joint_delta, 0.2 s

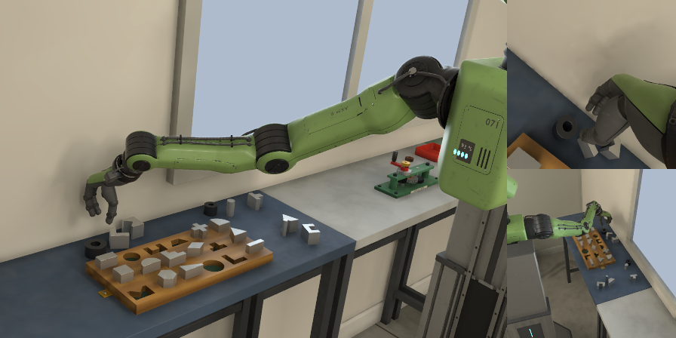R joints 35 42 47 -68 56, 514 -652 103, -3 -5 -100, 21 -98 4, 33, tips 15 22 124, 23 70 125, 7 71 125, -10 40 66. Torso joints 811. Camera 1145 558 786, -62 -69 -37, -77 63 12

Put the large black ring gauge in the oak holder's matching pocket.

R499502510490500499t499499500i500501500m500500500r500500500 T473
